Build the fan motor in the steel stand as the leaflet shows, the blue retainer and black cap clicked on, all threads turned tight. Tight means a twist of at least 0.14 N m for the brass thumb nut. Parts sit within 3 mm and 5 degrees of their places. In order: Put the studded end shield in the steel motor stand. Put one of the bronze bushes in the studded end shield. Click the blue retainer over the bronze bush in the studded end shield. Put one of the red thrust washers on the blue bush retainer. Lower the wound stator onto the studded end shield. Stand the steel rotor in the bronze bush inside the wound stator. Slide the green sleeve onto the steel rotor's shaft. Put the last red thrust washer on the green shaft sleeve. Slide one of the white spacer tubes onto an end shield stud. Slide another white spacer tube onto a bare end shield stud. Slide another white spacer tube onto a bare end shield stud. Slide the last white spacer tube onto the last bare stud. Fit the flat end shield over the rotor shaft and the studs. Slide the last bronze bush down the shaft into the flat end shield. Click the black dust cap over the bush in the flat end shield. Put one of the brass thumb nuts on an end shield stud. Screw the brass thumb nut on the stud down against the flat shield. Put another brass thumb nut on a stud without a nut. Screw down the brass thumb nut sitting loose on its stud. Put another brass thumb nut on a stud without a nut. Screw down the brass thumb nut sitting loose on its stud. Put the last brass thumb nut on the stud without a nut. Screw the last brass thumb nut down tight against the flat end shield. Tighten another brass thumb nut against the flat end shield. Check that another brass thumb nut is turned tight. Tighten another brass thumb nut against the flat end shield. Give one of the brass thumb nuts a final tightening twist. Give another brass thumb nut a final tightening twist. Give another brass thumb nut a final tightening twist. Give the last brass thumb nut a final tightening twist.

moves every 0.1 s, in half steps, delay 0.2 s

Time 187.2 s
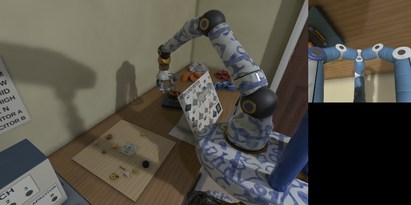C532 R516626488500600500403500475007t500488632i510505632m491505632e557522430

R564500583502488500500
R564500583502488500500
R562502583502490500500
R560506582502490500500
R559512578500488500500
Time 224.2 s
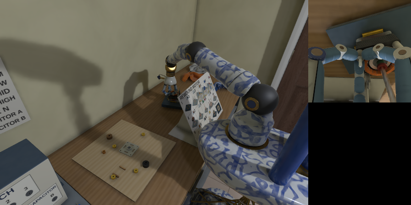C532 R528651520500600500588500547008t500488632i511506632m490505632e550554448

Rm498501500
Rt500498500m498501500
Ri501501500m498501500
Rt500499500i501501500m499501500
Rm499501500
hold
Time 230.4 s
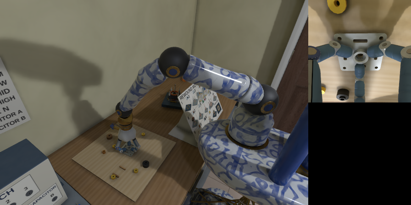C532 R467667405500600500585500552027t500479633i519511632m481511632e516544380

Rt500504500i500501500m499500500
Rt500501498i497499498m503498498
Rt500504496i492495494m509495494
Rt500508494i487492491m514492491
Rt500509494i486492490m515492490
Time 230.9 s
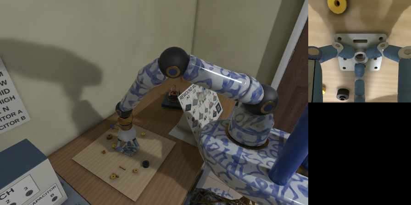C532 R467667405500600500585500552021t500482632i516510632m483510633e516544380

Ri486493491m514493491
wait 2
R500476500
R500450500
R502426500500498500500
R501408502500496500500
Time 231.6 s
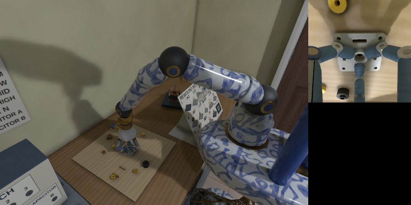C532 R467665405500600500585500552019t500482632i516508632m484509632e517542380

R504398507498496500500
R509394514499496498500
R519400531500496498500
R530412548
R541432568500498498500
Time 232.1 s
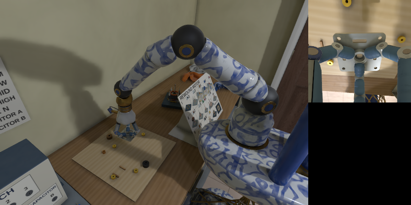C532 R468640407499600500584501555019t500482632i516508632m484509632e526526379

R548452584500496498500
R552472591500496498500
R554488591500496498500
R556496594500496500500
R557498596500496500500
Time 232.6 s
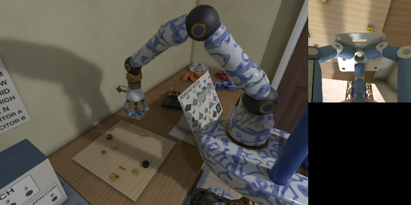C532 R478624424499600500582500557019t500482632i516508632m484509632e536516387

R558500594500496498500
R556500592
R556500594500498500500
R554498593500496500500
R556498594
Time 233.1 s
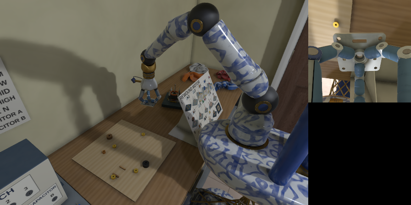C532 R494623450500600500580500560019t500482632i516508632m484509632e540515401

R556500594502496499500
R556500594502496500500
R556498594500496500500
R556498594500496500500
R556500594502496500500
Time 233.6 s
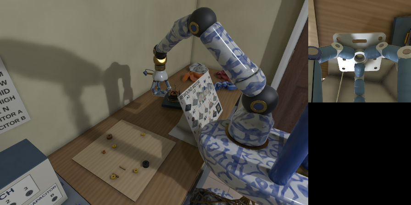C532 R510623479500600500577500563019t500482632i516508632m484509632e543520416

R556500594
R556498594502498500500
R556500592502496500500
R553502589502496500500
R547506579500496500500
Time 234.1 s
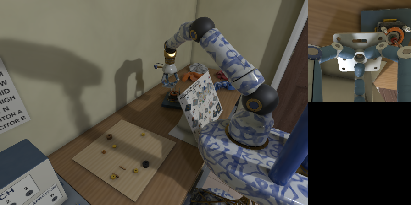C532 R526623505500600500575500566019t500482632i516508632m484509632e549529434

R538512563
R524524539
R508530516
R501520504
hold
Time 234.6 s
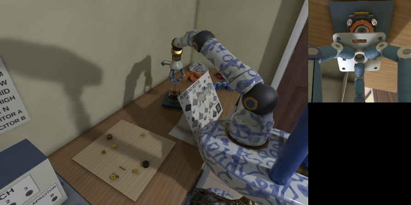C532 R537625524500600499573500568019t500482632i516508632m484509632e557543448

R500498498502498500500
R500498500
hold
R500500500
R500504500502500500500
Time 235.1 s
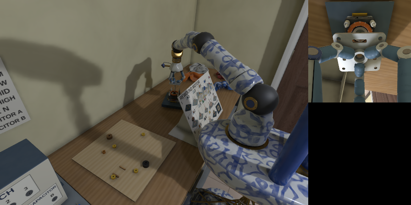C532 R538629525500600501573500569019t500482632i516508632m484509632e557544448

R501508502503500503500
R501510502
R502510500
R500510500
R498508500
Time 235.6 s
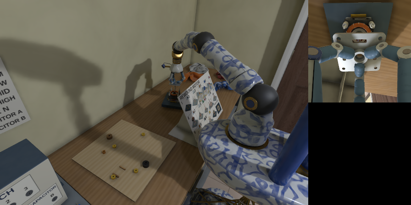C532 R538631525499600502573500569019t500482632i516508632m484509632e557544448

R500508500
R500510500
R500514500
R500514500
R500510500
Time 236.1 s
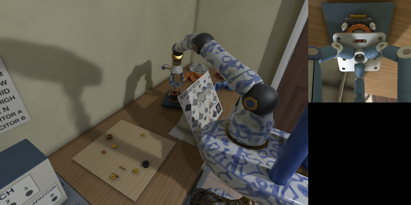C532 R538633525499600502573500569019t500482632i516508632m484509632e556545449

R500504500
hold
hold
R500504498502500500500
R500510498
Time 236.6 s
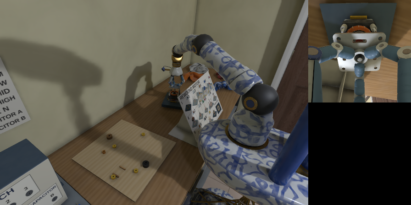C532 R538636525499600502573500569019t500482632i516508632m484509632e556547449

R500516498t500508495i485494490m515493490
R502522499
R502520500
R500514500
R500512500
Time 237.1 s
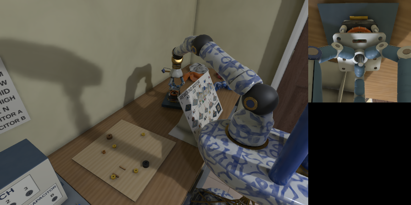C532 R538640525498600503573499568019t500482632i515508632m484509632e556547449

R500510500
R500508500
R500508500
R500510500
R500512500
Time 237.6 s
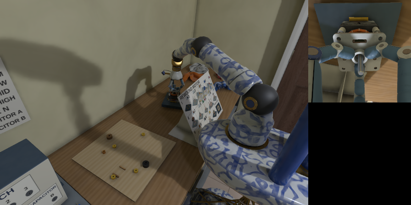C532 R538643525498600503573499568019t500482632i515508632m484509632e556549450

R500514500
R500516500
hold
hold
Rt500506497i489495493m512495493
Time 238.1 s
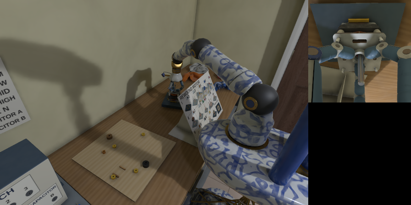C532 R538647525498600503573499568019t500482632i515508632m484509632e555552451

Rt500502499i496498498m504498498
Rt500499500i501500500m499500500
Rt500498500i501501500m499501500
Rt500498500i502501500m499501500
Rt500498500i502501500m498501500
Rt500497500i503502500m497502500
hold
Ri501501500m497502500
Rm498501500
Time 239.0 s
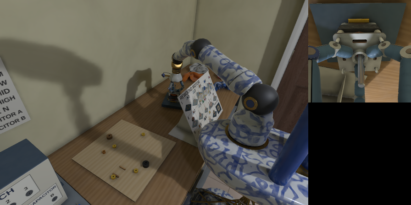C532 R538647525498600503573499568027t500478632i519510632m481511632e555552451

hold
Rm500500501
Rm501499500
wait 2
R500478498m500500501
R499452498t500502499i497499498m503499499
R492430490t500504498i494497497m505497497
R482422479t500501501i499500501m501499501
R464444452t500500501i500500501m501500501
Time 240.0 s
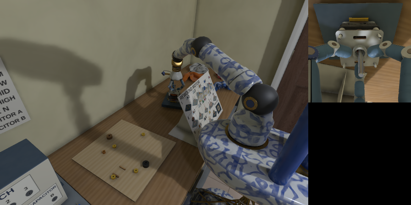C532 R538642525498600503573499569028t500478632i519511632m480511632e556548450

R443476429t500502500i498499499m503499499
R433496420t500500501i501500501m500500501
R431508418e455472446
R433512418t500499501
R433514418
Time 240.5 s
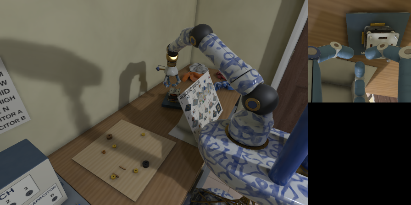C532 R528630513498600503573499569021t500481632i516509631m484509631e549534438

R433512418
R432512416498500500500
R431512418
R431514418
R433514418
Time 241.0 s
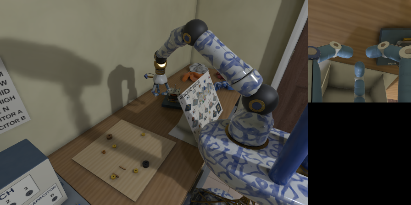C532 R507634487499600503573499568024t500480633i518510633m483510633e539529423

R433512418498500500500
R433512418
R433512418
R434512416
R432512416
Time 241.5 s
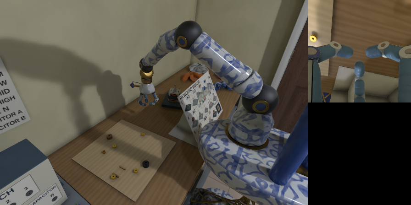C532 R488638464499600502573499568024t500480633i518510633m483510633e531529410

R431512418498498500500
R433514418
R431514418
R432512416
R431512418
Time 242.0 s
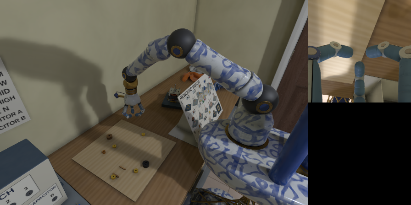C532 R469641441500600501572499569024t500480633i518510633m483510633e523534397

R433512418
R433512418
R431514418498500501500
R435522421
R440530426
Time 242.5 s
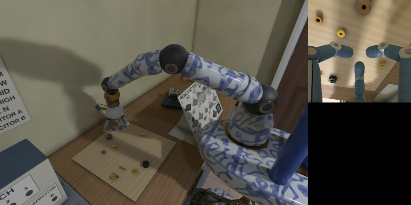C532 R451645417500600501572499569024t500480633i518510633m483510633e516544386

R456546444
R473560469
R487556487
R497540497
R500520502
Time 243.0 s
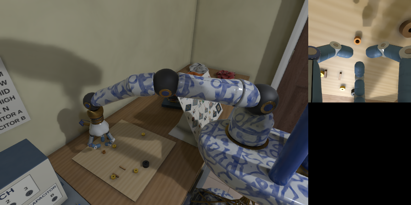C532 R437656400501600500572499569024t500480633i518510633m483510633e510563381

R500506502
hold
hold
R500512500
R500522498
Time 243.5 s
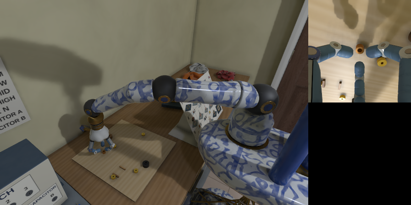C532 R436661400500600500572500569024t500480633i518510633m483510633e510567382

R500522498
R500518500
R500512500
R500508500
hold
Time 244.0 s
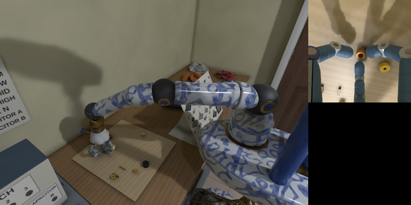C532 R436666399500600500572500569024t500480633i518510633m483510633e509571382

hold
hold
Rt500506500i495498500m505497500
hold
Rt500505500i495498500m505497500
Rt500504500i495497500m505497500
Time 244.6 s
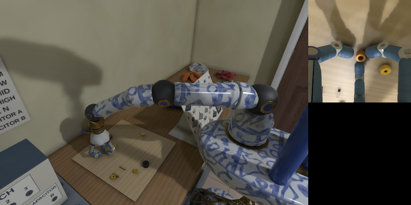C532 R436667399500600500572500569019t500483633i516509633m485509633e509572382

Rt500504500m505497500
Rt500500499i498499498m502499498
Rt500502497i496497496m505497495
Rt500504496i493496494m508496493
hold
Rm507496495
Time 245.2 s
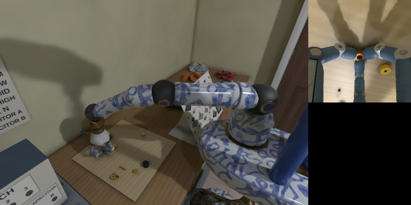C532 R436667399500600500572500569012t500486633i512507633m488506633e509572382

Rm506496496
hold
hold
R500476500
R500450500
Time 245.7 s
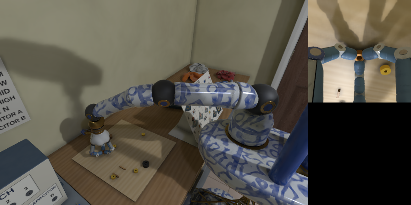C532 R436667399500600500572500569011t500486632i512507632m489506632e509572382

R502426500
R502408500
R505396505
R511396513
R523402526
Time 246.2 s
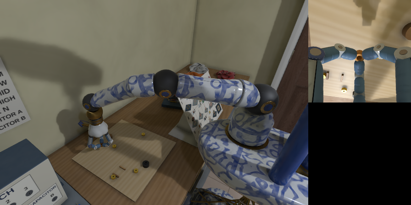C532 R436652399499600500572500569011t500486632i512507632m489506632e511560381

R535408541
R550428559
R558450574
R565472579
R567488582
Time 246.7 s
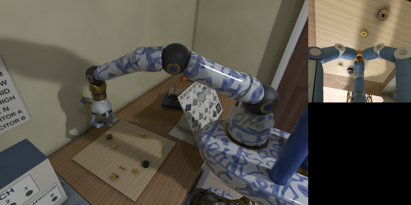C532 R442628407499600500572501569011t500486632i512507632m489506632e518539383

R568496584
R570498585
R570500585e521480532
R568500584
R568500584
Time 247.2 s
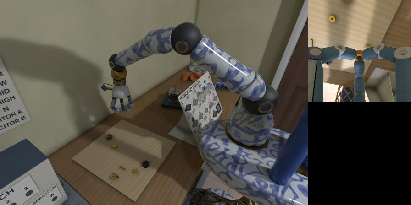C532 R461623429499600500572501569011t500486632i512507632m489506632e526527392

R568498586
R568498584
R569500582
R569500582500502498500
R569500582
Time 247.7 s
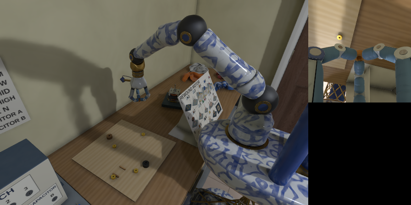C532 R482623455499600500572500569011t500486632i512507632m489506632e533523403

R567500582
R568498584
R568498584
R570500585
R568500584
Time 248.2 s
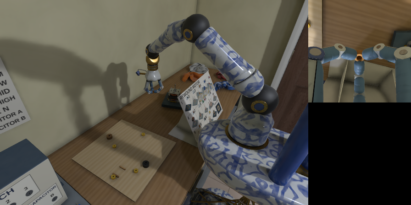C532 R499623476500600500573500568011t500486632i512507632m489506632e539524416

R566500584
R568500584
R569500582
R569500582
R565500581
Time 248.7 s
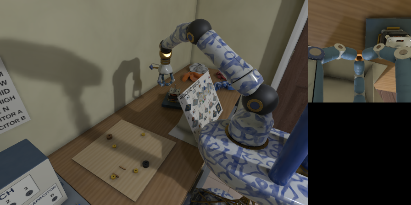C532 R519623503500600500573500568011t500486632i512507632m489506632e546530432

R559506572
R546514556
R527524533
R511530515
R503520505
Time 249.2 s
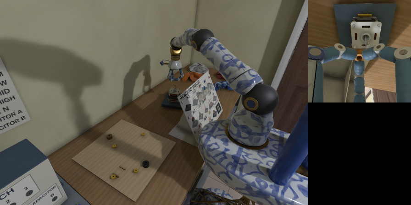C532 R536624523500600500573500569011t500486632i512507632m489506632e555542446

hold
hold
hold
R500504502
R501508502
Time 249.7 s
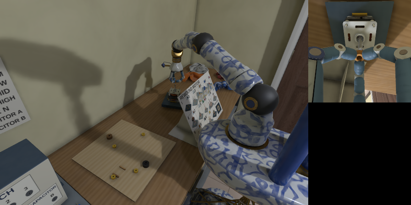C532 R538628525500600500573500568011t500486632i512507632m489506632e556545448

R501512502
R500512500
R500510500
R500508500
R500508500
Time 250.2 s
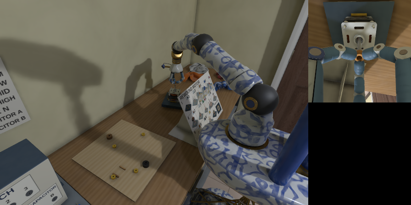C532 R538631525500600500573500568011t500486632i512507632m489506632e556546449

R500510500
R500514498
R500518498
R498528500t500505497i495497497m506495496
R500534500
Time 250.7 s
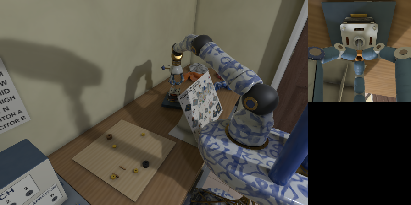C532 R538634525500600500573500568011t500486632i512507632m489506632e556547449

R500532500
R500528500
R500522500
R500514502
R500508500
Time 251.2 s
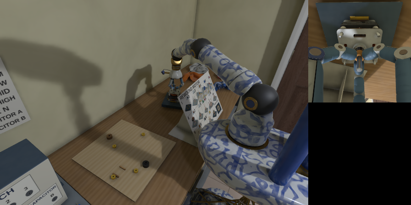C532 R538642525500600500573500568011t500486632i512507632m488506632e555552451

R500504500
R500502500
hold
hold
hold
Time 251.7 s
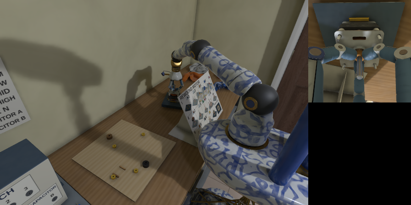C532 R538645525500600500573500568011t500486632i512507632m488506632e555553451

Rt500503498i496497498m505497497
Rt500501499i499499499m502499499
Rt500499500i501500500m499500500
Rt500499500i501501500m499500500
Rt500498500i501501500m498501500
Rt500498500i502501500
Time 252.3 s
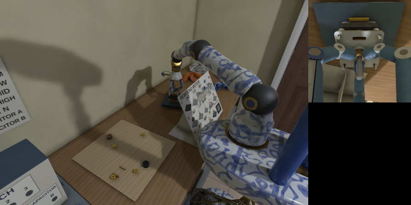C532 R538645525500600500573500568012t500486632i512507632m488506633e555553451

Rt500497500i503502500m497502500
Rt500498500i502501500
hold
Rm499501500
Ri501501500
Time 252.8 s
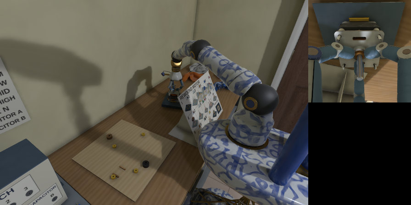C532 R538645525500600500573500568020t500482632i516509632m484508633e555553451

Rt500499500
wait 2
R500484500
R500468500
R500464500
R500470500
R500482500
